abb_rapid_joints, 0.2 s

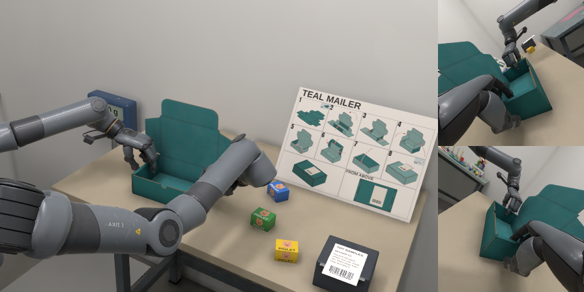R joints 48 27 -1 51 77 -83 -71, 695 -225 43, 9 30 -95, 31 90 31, 6, tips 17 33 122, 25 68 124, 6 42 73, -13 40 65. L joints 54 20 -31 59 84 -59 -51, 699 0 48, 9 -30 -95, -30 90 -31, 17, tips 17 -23 123, 26 -69 125, 6 -44 77, -13 -40 67. Torso joints 622. Base. Camera -275 -765 801, 78 41 -48, 49 -87 5
T_ROB_R: MoveAbsJ [48.2,26.9,-0.9,50.6,77.1,-83.3,-71.5], vmax, fine, tool0;
T_ROB_R: g_MoveTo 5.9;
T_ROB_R: Set_thumb [17.5,32.6,122.0];
T_ROB_R: Set_index [25.4,67.7,124.5];
T_ROB_R: Set_middle [5.6,42.3,72.9];
T_ROB_R: Set_ring [-13.1,40.0,64.7];
T_ROB_L: MoveAbsJ [53.7,20.5,-31.2,59.4,84.2,-59.3,-51.4], vmax, fine, tool0;
T_ROB_L: g_MoveTo 16.6;
T_ROB_L: Set_thumb [16.7,-23.5,123.3];
T_ROB_L: Set_index [25.5,-69.1,124.7];
T_ROB_L: Set_middle [5.6,-44.1,76.6];
T_ROB_L: Set_ring [-13.1,-40.1,66.7];
Set_torso [622.1];
Set_base [0.0,0.0,0.0];

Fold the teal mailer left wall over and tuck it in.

T_ROB_R: MoveAbsJ [53.5,27.0,-1.7,40.7,77.2,-82.4,-75.8], vmax, fine, tool0;
T_ROB_R: g_MoveTo 14.7;
T_ROB_R: Set_thumb [16.5,23.5,123.5];
T_ROB_R: Set_index [25.4,69.4,125.4];
T_ROB_R: Set_middle [5.6,43.5,74.7];
T_ROB_R: Set_ring [-13.1,40.0,66.4];
T_ROB_L: MoveAbsJ [58.0,16.7,-31.1,49.2,85.5,-59.2,-55.9], vmax, fine, tool0;
T_ROB_L: g_MoveTo 17.9;
T_ROB_L: Set_thumb [16.8,-23.3,123.3];
T_ROB_L: Set_index [25.5,-69.3,124.7];
T_ROB_L: Set_middle [5.6,-46.9,84.6];
T_ROB_L: Set_ring [-13.2,-40.1,66.2];
Set_torso [621.1];
